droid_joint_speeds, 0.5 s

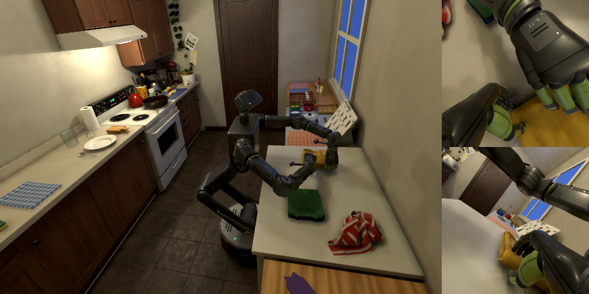R joints 72 41 -91 104 137 -22 -67, 424 38 850, 4 57 -82, 9 81 58, 38, tips 15 20 125, 21 73 125, 4 73 125, -12 74 122, -28 75 109. L joints 89 3 -90 52 91 -88 -40, 549 31 849, -2 58 -82, 0 82 58, 37, tips 15 -21 125, 21 -73 125, 4 -73 125, -13 -73 122, -27 -76 109. Torso joints 324. Base. Camera 298 -1379 1795, -27 83 -49, 96 25 -11

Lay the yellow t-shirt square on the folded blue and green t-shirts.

[-0.02, -0.02, 0.00, -0.02, -0.01, 0.01, 0.00, 0.86, 0.002, 0.038, -0.008, -0.002, -0.020, -0.004, -0.001, -0.010, -0.004, 0.000, -0.012, 0.000, 0.000, -0.012, 0.000, -0.01, 0.02, 0.00, 0.02, -0.01, 0.01, -0.01, 0.74, 0.001, -0.023, -0.005, 0.000, 0.015, 0.000, 0.001, 0.008, -0.001, 0.000, 0.012, 0.000, 0.000, 0.014, 0.000, 0.000, 0.000, 0.000, 0.000]
